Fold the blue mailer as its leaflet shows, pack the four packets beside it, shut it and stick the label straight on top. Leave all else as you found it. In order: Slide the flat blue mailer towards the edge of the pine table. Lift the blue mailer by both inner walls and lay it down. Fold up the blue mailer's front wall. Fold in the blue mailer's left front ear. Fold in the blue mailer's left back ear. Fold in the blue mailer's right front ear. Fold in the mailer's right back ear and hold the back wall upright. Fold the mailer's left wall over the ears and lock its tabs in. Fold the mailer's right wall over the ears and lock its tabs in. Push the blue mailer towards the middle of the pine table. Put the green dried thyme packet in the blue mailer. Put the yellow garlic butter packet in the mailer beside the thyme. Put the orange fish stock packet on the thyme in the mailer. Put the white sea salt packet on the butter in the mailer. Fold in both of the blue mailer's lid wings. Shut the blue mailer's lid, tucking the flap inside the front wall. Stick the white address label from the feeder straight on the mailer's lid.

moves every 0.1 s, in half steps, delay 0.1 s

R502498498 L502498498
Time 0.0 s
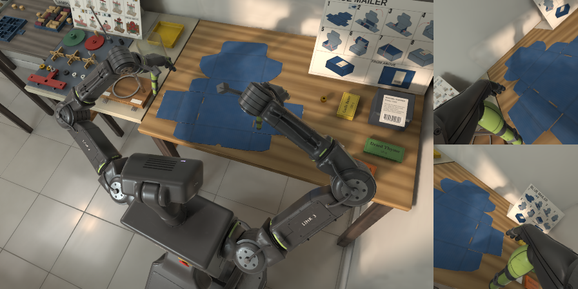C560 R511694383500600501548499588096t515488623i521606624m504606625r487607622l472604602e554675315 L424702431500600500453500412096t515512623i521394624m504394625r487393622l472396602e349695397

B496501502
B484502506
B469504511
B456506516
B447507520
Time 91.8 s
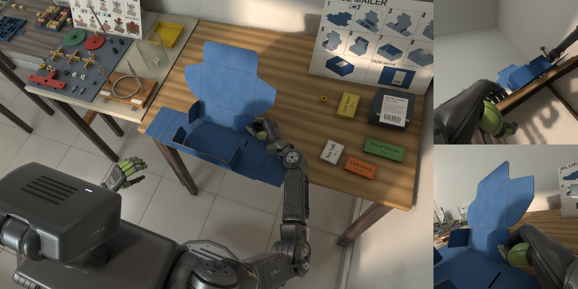C560 R497738395422551536521467592000t532556616i520563625m504550622r488553620l473558609e518724281 L391757370574544550464590476058t515490624i521417626m504416625r488417622l472414609e330726277

Rt487501500i501491497m500503501r500501501 Le530516488
Rr500503501 L502498499e555526482
Rt488506498i500489497m500501501 Le570530480
Ri500490497r500501500 Le575528487
Rt490504499i501492498m500501501 Le577526492
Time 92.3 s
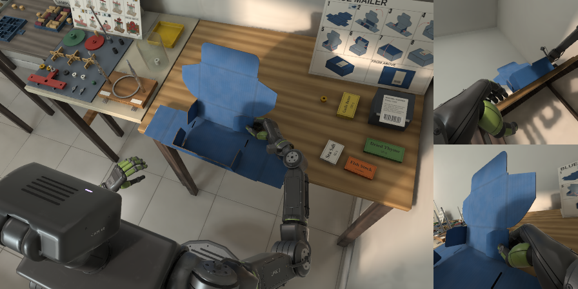C560 R497738395423552537521467592000t530554617i520563625m504552623r488554621l473558609e518724281 L391757370574544550464590476058t515490624i521417626m504416625r488417622l472414609e340731274

Rt491508496i501489496m500499500r500498499 Le582524499
Rt492512493i501486495m500498499 Le584524505
Rt493514491i501485494m500497498r500498499 Le583520514
Rt493515491i501484494m500496498l500499500 Le574516517
Rt493514492m500497499
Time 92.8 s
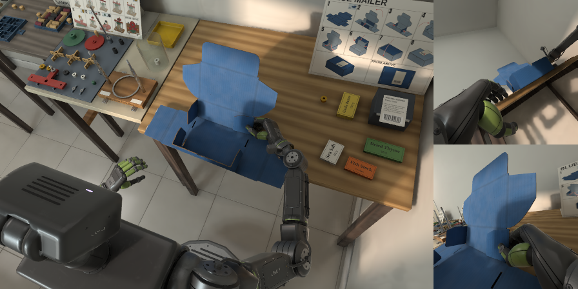C560 R498738395423552536521467592000t530555617i520563625m504552623r488552620l473558609e518724281 L391757370574544551464590476058t515490624i521417626m504416625r488417622l472414609e362737274

L500500500
hold
hold
L499498498
R499500498t496507496i500492498m500499500 L512476508499504507500t500506500i500493499m500494500r500493500l501497500e482498499
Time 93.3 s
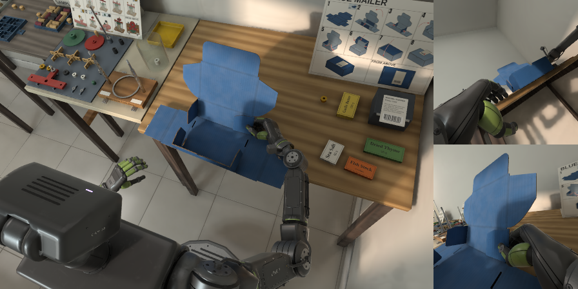C560 R498738395423552536521467592000t530555617i520563625m504551623r488552620l473557609e518724281 L391757370574544550463590475058t515490624i521417626m504416625r488417622l472414609e367738275

R499502498t499500500i500499500m500501500 L534440525496512521500e438494502
R497502499t500498500i500502500m500502500r500502500l500502500 L554416536493518531500r500495500e398490520
R497502499t499495501i500504500m500505500r500505500l500505500 L561408538493518535500l500498499e397490550
Rt495487504i501506500m500509501r500510501l500508500 L565408538494520537500e414494587
R499502498t490479506i501506500m500509502r500509501l500508500 L569410537494522537500e435496622
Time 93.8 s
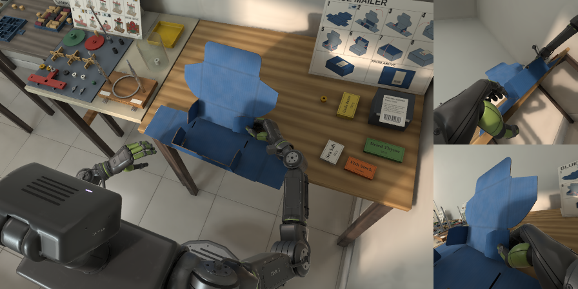C560 R497739395423552537521467592000t531553617i519566625m504553623r488554620l473559609e518724282 L402742376568561540443579477070t515496624i521410625m504411625r488410622l473411609e349736280

Rt484476506i502505500m500507502r500507501 L575414536494522537500l499497499e457492654
Rt485477504m500504501 L582418536493522542500e484482679
Rt485483502i502502500m500503501 L587432534494522543500
Rt494497500i501500499m500500501r500499501l500498500 L589446533492522544500e560462679
Rt504518497i500496499m500497499 L595460531492522544500e604458660
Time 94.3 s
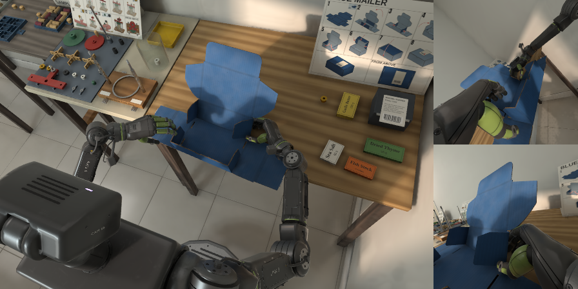C560 R497739395423552537521467592033t511521625i522573625m504564625r488564621l473567609e518724281 L425721386544587521412547489070t515496624i521410625m504411625r488410622l473411609e341732323

Rt510526495i499494500m500496499 L607472530491526547500e624442646
Rt509517497i499496500m500498499 L608488527492526549500e623426623
Rt504504499i499495499 L601504526494524548500
Rt498501500i500496499m500499500r500498500l500499500 L581522519494520539500
L549542510496514523500
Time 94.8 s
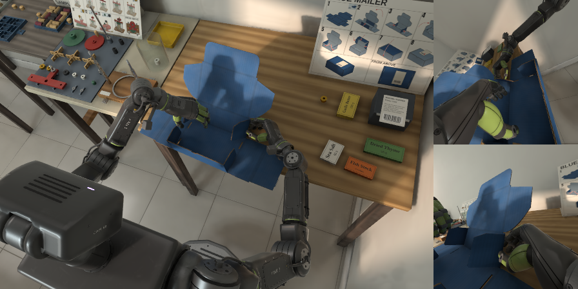C560 R498739395423552537521467592008t520541621i521568624m504560624r488563622l473564609e518724281 L451719394505600507400504509070t515496624i521410625m504411625r488410622l473411609e372716358

Rt497500500i500499500 L520558502499506509500
Rt498498501l500499500 L504566498
Rt499496502i500501501 L496556500
Rt499495502l500499500 L496530500
Rt499495501m500504500r499504500l500504500
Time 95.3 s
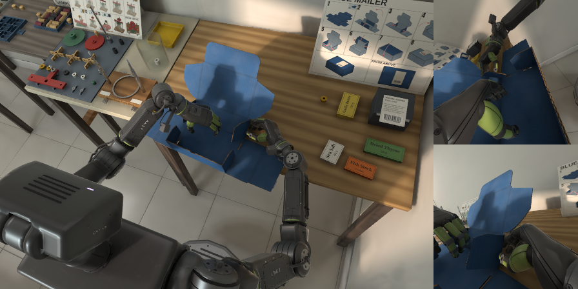C560 R497739395423552537521467592010t516538623i521567625m504559624r488561622l473563609e518724281 L455734395497600505401497513070t515496624i521410625m504411625r488410622l473411609e378715359

Ri500499500m500504501 L499498498
Rt500493501i500497500m500504501
Rt500494501
hold
R497494497 L497496497
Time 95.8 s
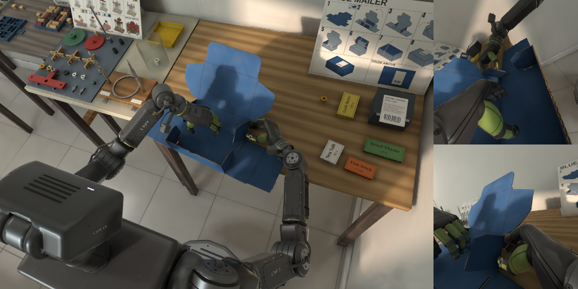C560 R498739395423552537521467592018t515531624i521565625m504564625r487565622l472567609e518724281 L456734395498600506401497513070t515496624i521410625m504411625r488410622l473411609e378716358

R495494498i501499500 L495496498
hold
hold
Ri500499500
hold
R502494495t500490500i500511500m500511500r500511500l500510500 L488504498500504500500
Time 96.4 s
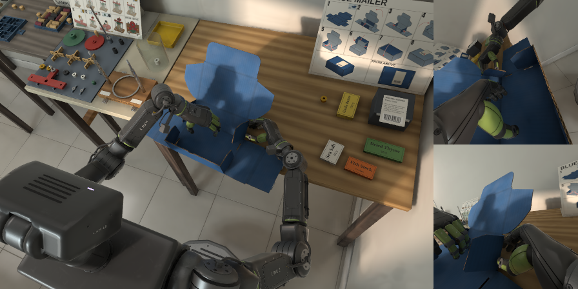C560 R497739395423552537521467592020t515529624i521564625m504564625r487565622l472567609e518724281 L455734395498600506401497513070t515496624i521410625m504411625r488410622l473411609e377716358

R512492487498502501500t500485500i500519499m500516500r501511500l501513500 L466516501500508500500
R516490485490506506500i499520499r501511500 L458530502500508500500
R507486491476512514500i499514499m500507500r500507499l500507500 L473538502
R501484497466516523500i500502500 L491540499
R501484502462518524500i500496501 L499536498
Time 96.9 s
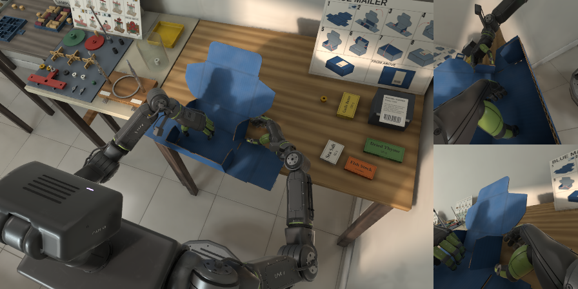C560 R499737393421550535529480594052t515515624i520585625m504579625r488578622l473581609e522722278 L449741395498600506402497517070t515496624i521410625m504411625r488410622l473411609e372718357

R499486503462518524500i500494501r500501500 L499526498
R498484505462518524500 Li500499501
R498486505460518525500
R500486504460518525500 L497520499
R500490504469516519500 Li500498501
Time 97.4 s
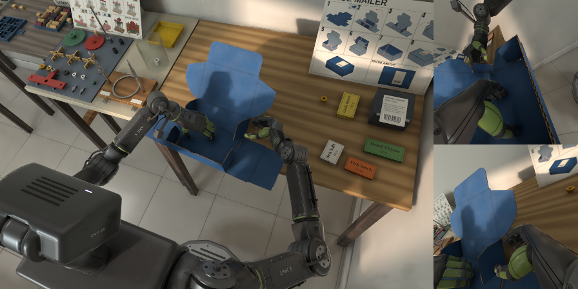C560 R499733394416544532545522587050t515514624i521579626m504579625r487580621l473582609e529715280 L449743395501600506402500517069t515496624i521412625m504411625r488410622l473411609e371719355

R501494502485508510500 L495520498500500506500
L495520498i500496500
R500498500
Li500496500
Li500496500
hold
Li500495500
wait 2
R498500512496500502500 Li500495500
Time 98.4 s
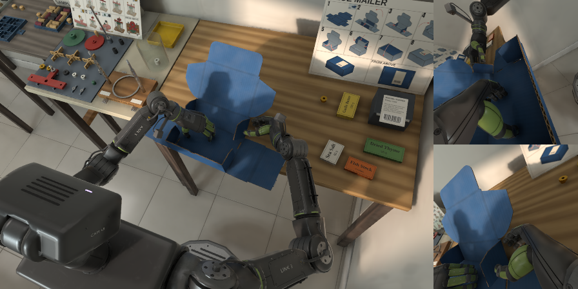C560 R499732394415541532547534581050t515514624i521579626m504579625r487580621l473582609e530713282 L449743396502600505402501518070t515496624i521412625m504410625r488410622l473411609e371719355

R496500523494498502500 Li500494500
R493500526493496503500
R491500525493496503500
R489500520 Li500494500
R486500514 Lm500501500
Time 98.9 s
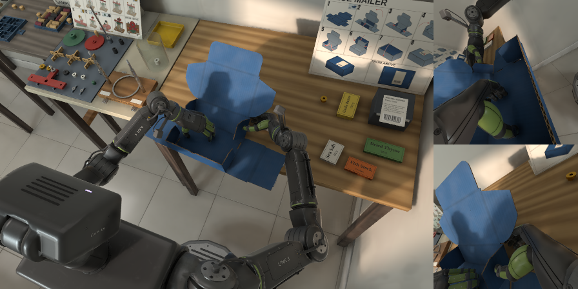C560 R498732399413540528545539581050t515514624i521579626m504579625r487580621l473582609e527711289 L449743396502600505402501518070t515496624i521412625m504410625r488410622l473410609e371719355

R490500508 Li500493500
hold
hold
Ri501500500
Rt500505500m500495500r500495500l500495500
R496500495504500498500 Li500493500
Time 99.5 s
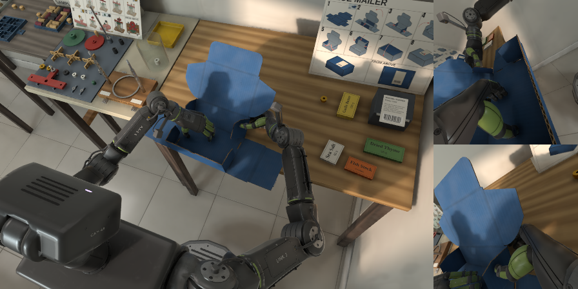C560 R496732402413540528544539580050t515514624i521579626m504579625r487580621l473582609e526711291 L449743396502600505402501518070t515496624i521411626m504411625r488410622l473410609e371719355

R490500491507500497500m500495500r500495500l500495500
R487502490508500499500t500504500m500495500r500495500l500495500
R490502491508500499500t500504500m500495500r500495500l500495500
R490504491510500498500t500504500m500495500r500495500l500495500
R491504493510502498500t500504500m500495500r500495500l500495500 Li500492499
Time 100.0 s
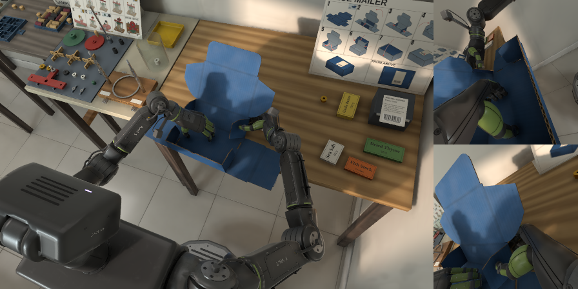C560 R494733400413540530545535582041t515519624i522579626m504573625r487573621l472575609e526714288 L449743396502600505402501518070t515496624i521411626m504411625r488410622l473410609e371719355

R491504493509502501500t500499500m500495500r500495500l500495500
R493504492509502501500m500495500r500495500l500495500
R493504492511502500500m500495500r500495500l500495500
R493504492508500499500t500506499i499497499m500499499r500502500l500502500
R493504492507500497500t501516497i499492499m500497498r500503500
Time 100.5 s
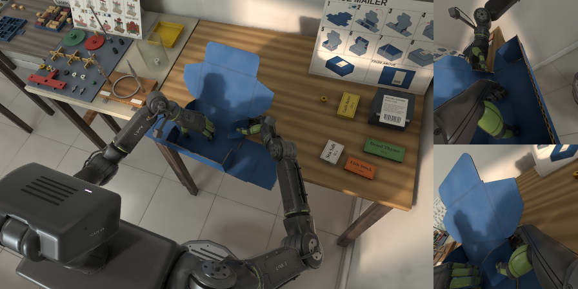C560 R492734398414537536547526585037t515521624i522579626m504566626r487564621l472566609e525717284 L449743396502600505402501518070t515496624i521411626m504411625r488410622l473410609e371719355

R493504494507500495500t501517496i499492499e504502490
R495504493506500493500t501512497i500493499m500494498r500499500l501500500
R495502493506498493500t500506499i500494499m501490497r500497500l500497500
R493504492506498493500t500505499i500493499m501489497 Li499493499
R493502494506500493500t500507498i500493499m501490497r500499500
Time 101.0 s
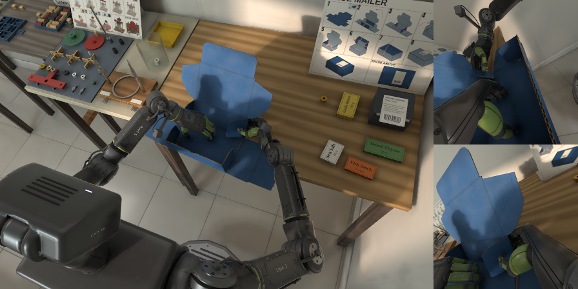C560 R490736397416539538547518586016t516536621i521570624m504564624r487566621l473568609e525718281 L449743396502600505402501518070t515496624i521411626m504411625r488410622l473410609e371719355

R494502496506500493500t500509497i500495499
R495504498505500496500t500511496i500495499 Lm500499500
R495504498503500497500t501512495i500494498m500492496
R497502497501498497500t501511495i500494498
R497500497510496492500t500512495i500490497m500488496r500496500l500497500
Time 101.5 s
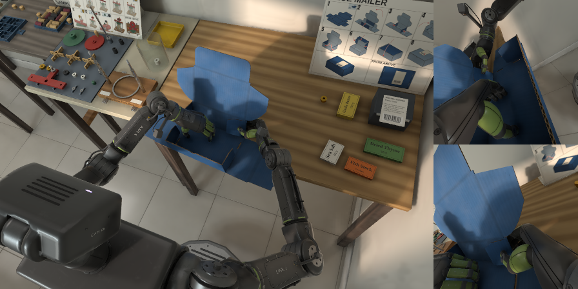C560 R489736397418542540548511587001t517544619i521563623m505559623r487565621l472566609e525719280 L449743396502600505402501518070t515496624i521411625m504411625r488410622l473410609e371719355

R496498495517494484500l500496500
R495498493523492482500m500488496r500495500l500496500
R493498494523492482500t500513495i500489497m501488495l500496500 Lm500499501
R494498496522492480500t500514495m501488495r500497500 Li500492500
R494498496522492480500i499488496
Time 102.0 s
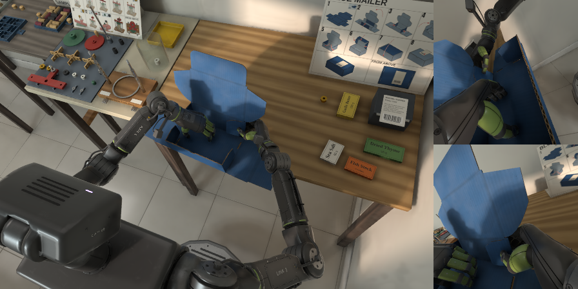C560 R489736396421545542544494590000t517544620i521562623m504556624r487560621l472562609e525720278 L449743396501600505402501518070t515496624i521411625m504411625r488410622l473410609e371719355

R494498496524492479500t500516494i499487496m500488495r500498500l501498500 Lm500498501
R492498497524492479500t499516493r500498500
R492498497522492480500i500486495m500488494r500498500l500498500 Lm500498500
R492498497521492483500
R491498499514494488500t498517492i500485494m501488494r500498500l500498500 Li500491499
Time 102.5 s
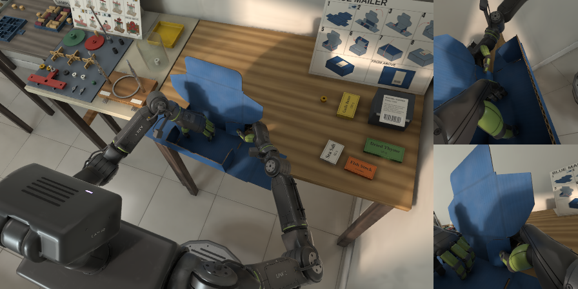C560 R489736395427550547534468588000t518544621i520562624m504554625r487557621l473559609e524721276 L449743396501600505402500518070t515496624i521411626m504411626r488410622l473410609e371719355

Lm500498500
hold
hold
Rt496517492i500485494 L498516496
R494498502 L500512496
R498498505499494498500 L504510494501496508500
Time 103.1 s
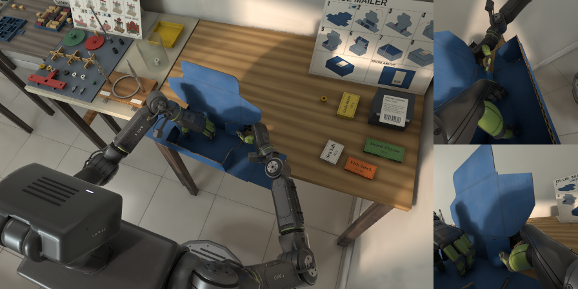C560 R488736394429550549530458586000t519543621i520561624m507553625r487555621l473557609e521724275 L449743396501600505402500518070t515496624i521411625m504410625r488410622l473410609e371719355

R501498508499490498500 L508510493500492506500
R504498509499490498500t495517493 L510510492500490506500m500499500
R508498510501490497500 L511510489500490504500
R510498509501490497500 L511510489502490504500i501497499
R510496509498490496500t493518492i500484494 L509510490502492504500i501499500
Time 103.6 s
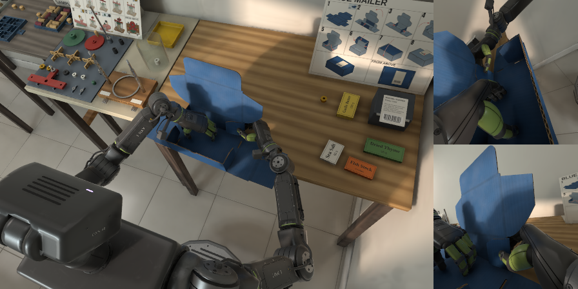C560 R489736396425550544524458588000t519543622i520561624m507552624r487555621l473557609e519724279 L451743395500600505401499511072t515496624i521405625m504412625r488410622l473410609e372720355

L505508491500494504500i501503500
R503496501501498497500 Li501504501m501496502
L500508494i501506501
Rt491517492i500483493m498491495 Li501506501
Rt492522488i500481491m498489494 L498506494t500495500i500508500m501502501r500505500l500504500
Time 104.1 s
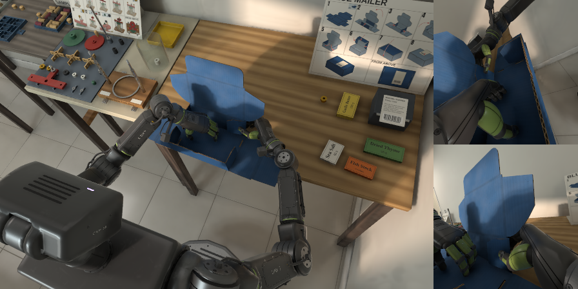C560 R491736397424550540519458589000t520543622i520561624m507552624r487555621l473557609e518724281 L452743394500600506400499506072t515496624i521405625m504413625r488410622l473410609e373721354

Rt494527485i499478490m499488493 L496488491m500503500l500504500
Rt494529484i499476489m501489494r500499500l500498500 L495462489t500495500i499507500m500504500r500505500
Rt494529484i500475488 L497434493t500496500m500501500l499499499
Rt493528485i504475488 L497418493t501483498i499510500m500504499l499497498
Rt490522489i503479491m500490495r500499500 L494410491t500493500i500505501m500502500l499497498
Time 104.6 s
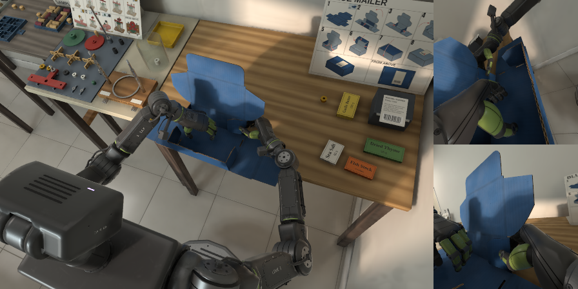C560 R491736397424551541519458589000t520544622i517559623m505550624r487554621l472555609e519724281 L452736393498600505400498507061t515491624i521414625m504416625r488416622l474417611e373719356

Rt489521489i501481491 L487412490t500503500i500501500m500501500e513474521
Rt490526486i501479490m498489494 L450438484501496487500
Rt491531482i500478489m498488493 L410472474500492474500m500499500
R497500499i502477488 L384496470500490468500
R497502499t492529483i502476488m502490494 L379506469501488465500
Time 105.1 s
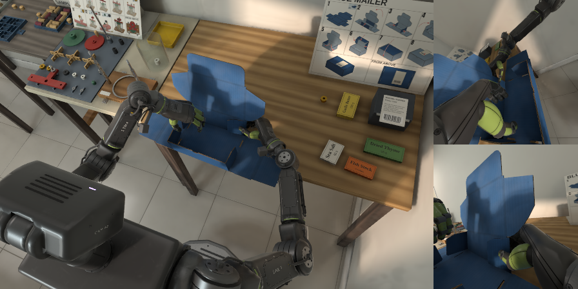C560 R491736397424551540519458589000t520544622i518560624m503549624r487553621l472555609e519723281 L442718389507600506400507504057t515489624i521417625m504417625r488416622l474418611e366718356

R497502499i499477488 L383518472503488464500e392550389
R499504498 L386528475502488462500e409544371
L390540478500488459500e428538356
L392550484500486459500e454530355
L395560487500484459500e483526362
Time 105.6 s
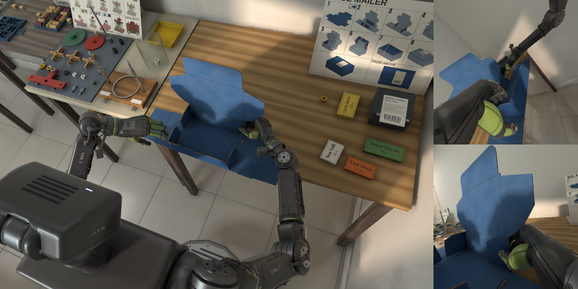C560 R491736397424551541519458589000t521544622i519560624m503550624r487553621l472555609e518724282 L412723382541591511409541494058t515490624i521417625m504417625r488416622l474418611e339731325

L400566487502484456500e508520382
L400570487503484454500e524516404
L407574488503482455500e532514431
L440582490508476460500e545516445
L473590492510470466500e541510451
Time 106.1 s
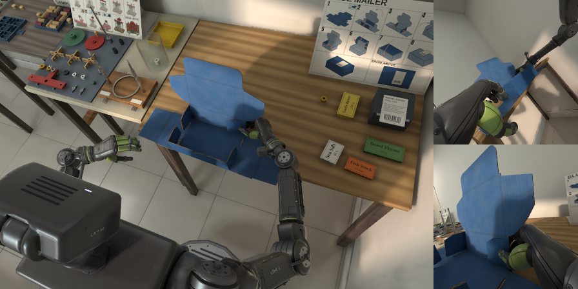C560 R491736397424551540519458589000t521544622i519560624m503550624r487553621l472555609e518724282 L389738380569570519432572485058t515490624i521417625m504417625r488416622l474418611e342736296

Rt491529482i501476488m502489493 L495594493511468469500e529504460
L502590495511468474500e523504471
L501556497505478487500e514502486
L500520496501492497500
hold
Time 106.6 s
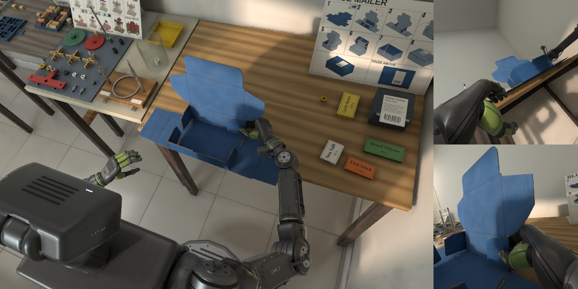C560 R491736397424551540519458589000t522545622i519560624m507551624r487553621l472555609e518724282 L383761380578544545462590478058t515490624i521417625m504417625r488416622l474418611e349738287

Rt488526485i500479490m498490494 L499498498
Rt490529482i500477489m498489494 L500496500500500500500
R499500498502498499500i502476489m499489494
R499500498504496498500t491528483i503475488m502488493 L499498498
R500500500503496497500i501476488
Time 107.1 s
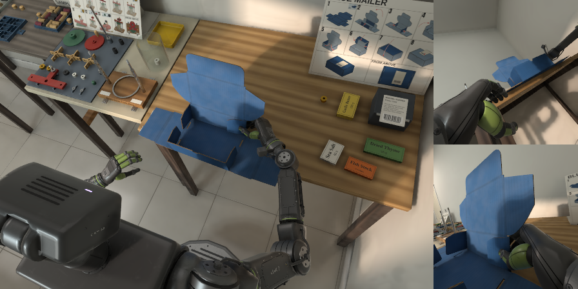C560 R491737397424551540518458589000t521545621i519561624m502549624r487553621l472555609e518724282 L384761380577544546462590478058t515490624i521417625m504417625r488416622l474418611e350738287

R500500500505494496500
R500498500506494498500i499477489m499490495
R500496500504494498500t486523487i501480491m498493496
Rt485520489i500482492m498494497
Rt486525486m499493496
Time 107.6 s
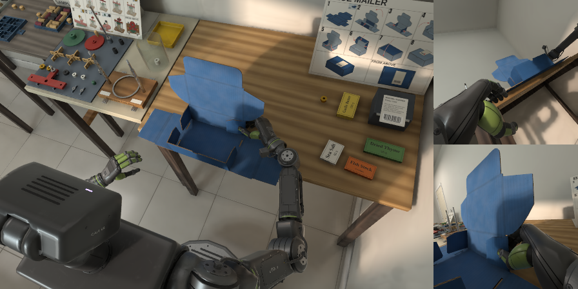C560 R491737397423551538513454588000t524544622i523560624m506549624r487553621l472555609e516724284 L383761379577544545462590478058t515490624i521417625m504417625r488416622l474418611e350738287

R501498497502500499500t488529483i498480491m501489494
Rt489530482i499477489m501488493
hold
Rt489529482 L505498502502496499500
Rt487523487i502479491m499491495 L525500520505480496500e522506491
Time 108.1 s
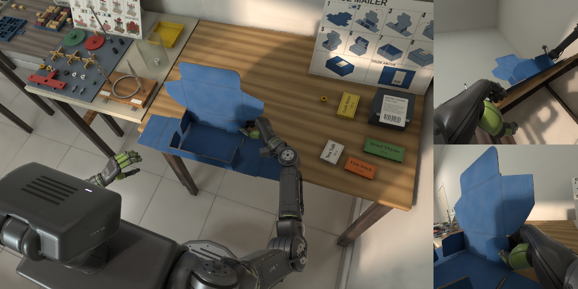C560 R491737397423551538513454588000t522546622i518560624m506550625r487553621l472555609e516724284 L383761379577544545462590478058t515490624i521417625m504417625r488416622l474418611e350738287

Rt485517490i502482492m499493496 L547502537507464491500e543508484
R500498500t485519489m500493496 L553498541509458490500e552508483
Rt487525486m501490494 L548486539508464493500e543506484
Rt489529483i500479490 L532464526501480497500e498498486
Rt490530482i500477489m501488493 L516442513497496503500e448486489
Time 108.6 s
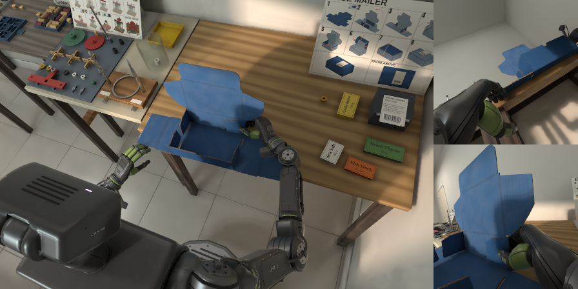C560 R491736398423551538513454588000t521545622i519560624m504550625r487553621l472555609e516724284 L393760389564536567475593474058t515490624i521417625m504417625r488416622l474418611e359739284

Ri499477489m503488493 L509434505494510507500e416478502
Rt488532481i494482492 L510432504491518510500
Rt489531481i497479490m503488492 L515430505488528513500m500499500
Ri503475488m502489493 L520426507486536519500
L527428508488542522500
